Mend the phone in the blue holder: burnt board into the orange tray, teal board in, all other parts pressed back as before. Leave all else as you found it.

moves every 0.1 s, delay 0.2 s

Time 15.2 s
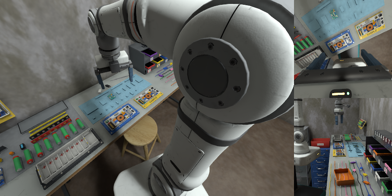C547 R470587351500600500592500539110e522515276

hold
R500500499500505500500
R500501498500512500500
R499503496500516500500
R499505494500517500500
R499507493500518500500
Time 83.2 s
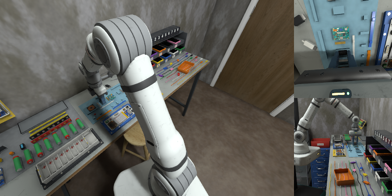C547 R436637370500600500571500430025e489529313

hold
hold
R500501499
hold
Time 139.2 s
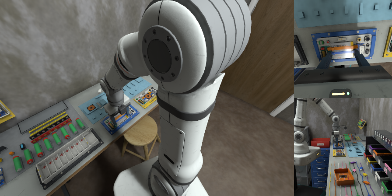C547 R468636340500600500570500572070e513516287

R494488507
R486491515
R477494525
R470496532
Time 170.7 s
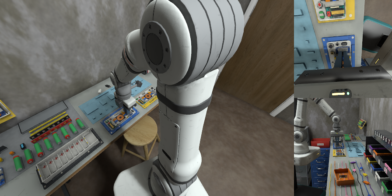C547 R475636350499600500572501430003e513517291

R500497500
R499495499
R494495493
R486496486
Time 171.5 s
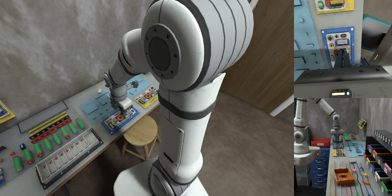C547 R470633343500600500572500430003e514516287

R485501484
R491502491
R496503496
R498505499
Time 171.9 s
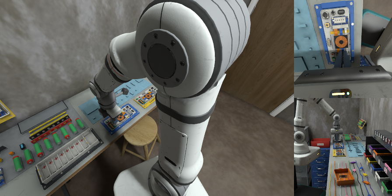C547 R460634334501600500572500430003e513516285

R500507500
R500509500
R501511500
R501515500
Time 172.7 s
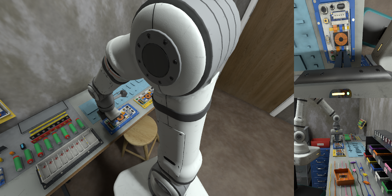C547 R459636333500600501572501430003e511516287

R501508500
R501501500
R501497500
R501495501
R505495506
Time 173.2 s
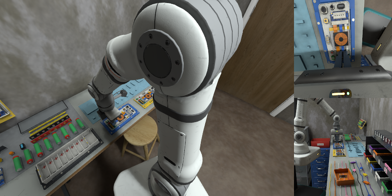C547 R459635333500600500572500430003e512516286

R511497512
R515498516
R516500517
R512501513
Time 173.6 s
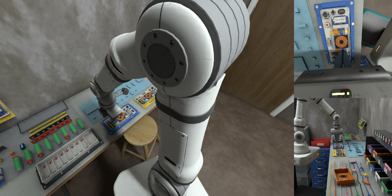C547 R462634335500600500572500430003e513516285

R508502508
R503503504
R501505501
R500508500
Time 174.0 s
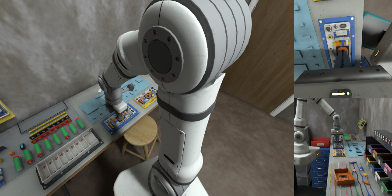C547 R467634341500600500572500430003e513516287

R500509500
R500512500
R500516500
hold
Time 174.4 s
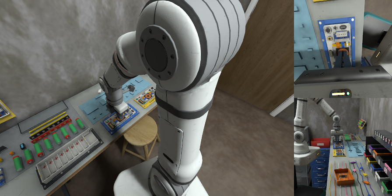C547 R467635341500600500572500430003e512516288

R500516500
hold
hold
R500505500
R500496500
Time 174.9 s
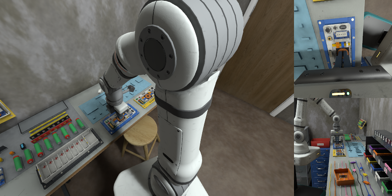C547 R466636341500600500572500430003e512516289

R500494500
R500495500
hold
hold
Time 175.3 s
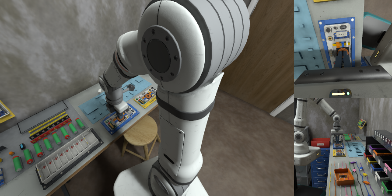C547 R467634341500600500572500430003e513516287

R500489500500500500540
R500478500500500500540
R500473500500500500540
R500475500500500500540
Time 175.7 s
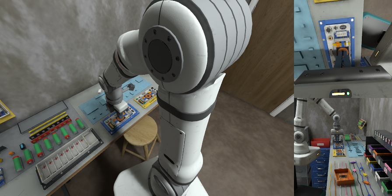C547 R467632341500600500572500430003e514516286

R500481500500500500540
R500486500500500500539
R500493500
R500498500
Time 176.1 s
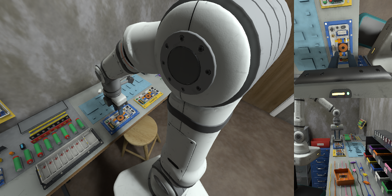C547 R467622341500600500572500430030e518515281

hold
hold
hold
hold
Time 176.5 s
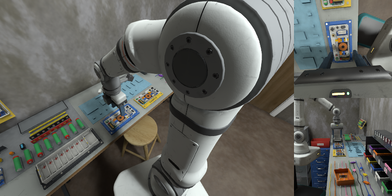C547 R467620341500600500572500430060e519515280

hold
hold
hold
hold
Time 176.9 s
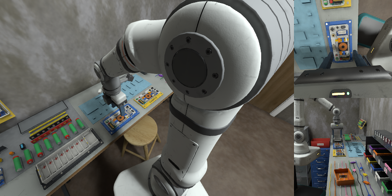C547 R467620341500600500572500430060e519515280

hold
hold
hold
hold
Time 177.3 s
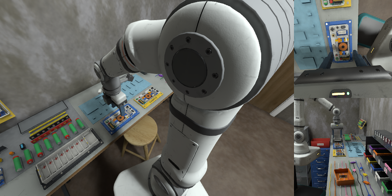C547 R467620341500600500572500430060e519515280

done
